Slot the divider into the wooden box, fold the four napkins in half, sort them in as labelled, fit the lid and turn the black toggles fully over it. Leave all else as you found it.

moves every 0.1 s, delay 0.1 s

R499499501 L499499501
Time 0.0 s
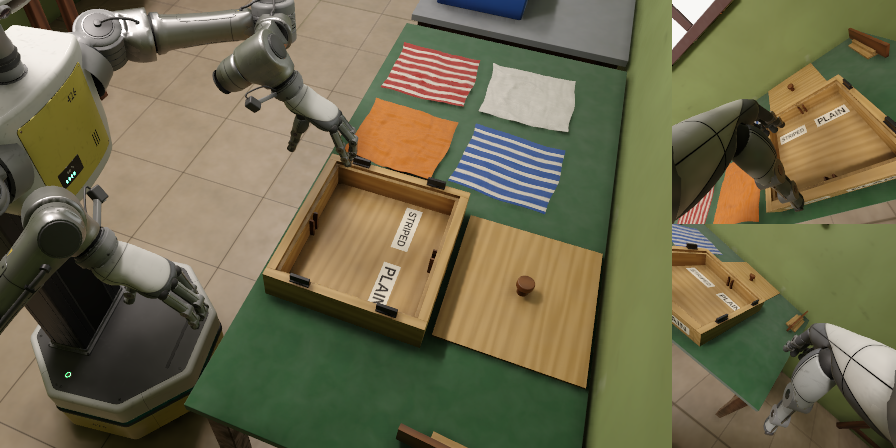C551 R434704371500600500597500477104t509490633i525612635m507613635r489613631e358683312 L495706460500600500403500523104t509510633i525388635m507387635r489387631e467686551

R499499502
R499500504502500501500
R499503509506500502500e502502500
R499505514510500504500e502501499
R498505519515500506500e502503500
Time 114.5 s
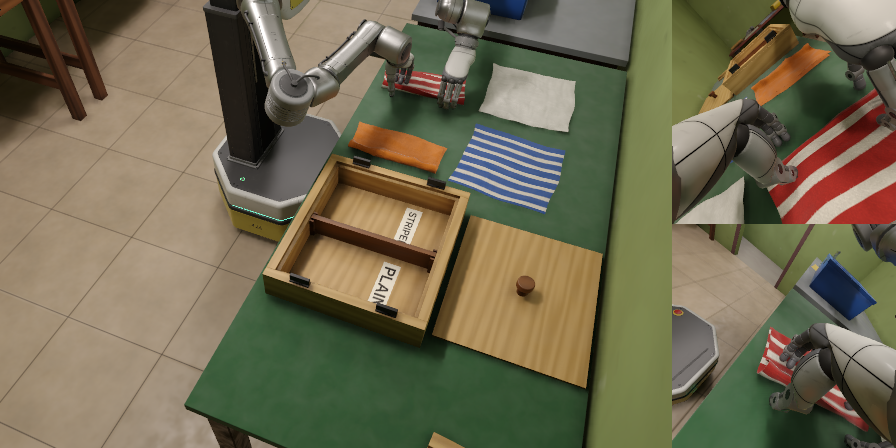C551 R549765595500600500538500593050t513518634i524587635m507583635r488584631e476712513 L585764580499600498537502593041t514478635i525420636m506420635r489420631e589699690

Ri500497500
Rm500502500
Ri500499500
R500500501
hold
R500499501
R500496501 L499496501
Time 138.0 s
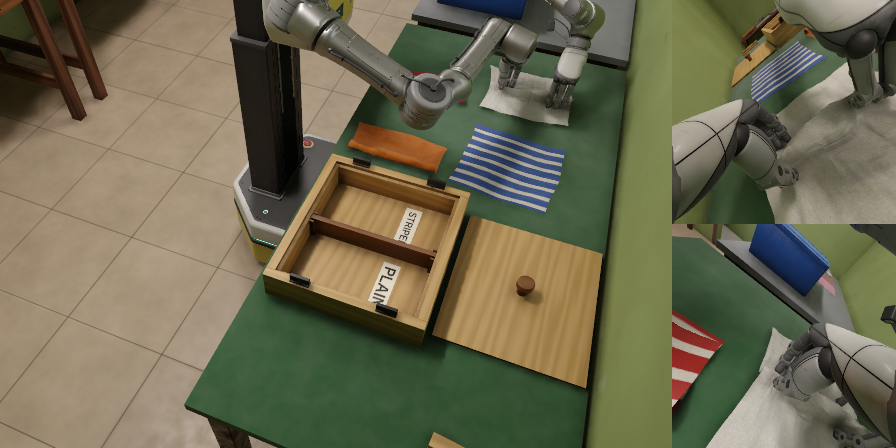C551 R628761594500600501537499593000t517542633i524562634m507553636r489552631e555713512 L663765581499600498537502593039t513480634i525424636m506426636r489429632e616700665

Rt500506498 Lt501494500i500505500m500506500r500506500
Rt500506498 Lt501494500i500505500m500505500r500506500
Rt500506498 Lt501493500i500505500m500505500r500506499
Rt500506498 Lt501492500i500505500m500506500r500506499
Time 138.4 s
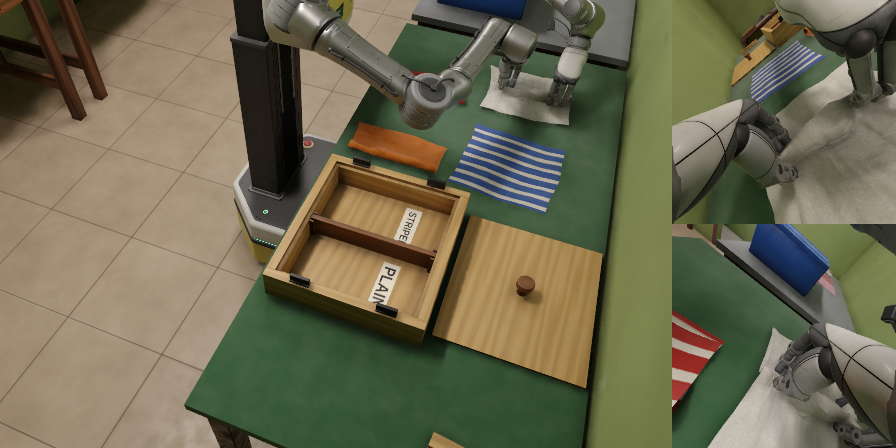C551 R628761594500600501537499593000t517542633i524562634m507553636r489552631e555713512 L664765581499600499537501593029t514478635i525433635m506433636r489437632e616700665

Rt500506498 Lt501491500i500505500m500505500r500506500
Rt500506498 Lt502490499i500505500m500506500
Rt500506498 Lt502489499i500505500m500506500r500505500
Rt500506498 Lt502489499i500506500m500506500r500505500
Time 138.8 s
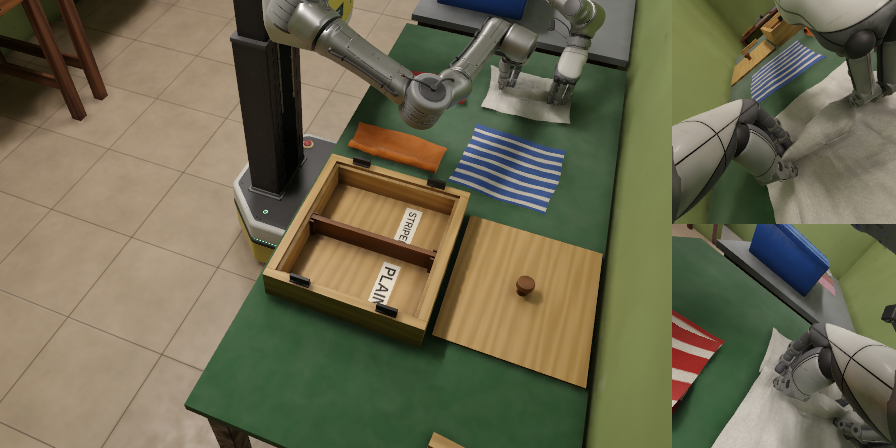C551 R628761594500600501537499593000t517542633i524562634m507553636r489552631e555713512 L664765581500600499537501593018t514474635i525439636m506440636r489444632e616700665

Rt500506498 Li500506500m500506500
Rt500506498 Lt501497499i500506499m500505499
Rt500506498 Lt501493499i499503499m500502499
Rt500506498 Lt501488498i499504499m500502499
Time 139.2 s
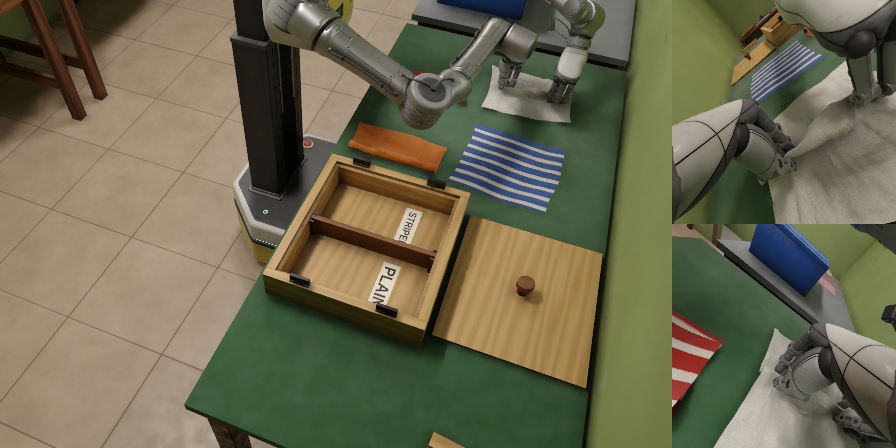C551 R628761594500600501537499593000t517542633i524562634m507553636r489552631e555713512 L664765581499600499537501593005t515468635i525446636m506447636r489448632e616700665

Rt500506498 Lt502484496i499504498
Rt500506498 Lt502486496i499505498m500503499
Rt500506498 Lt501487496
Rt500506498 Lt501488497
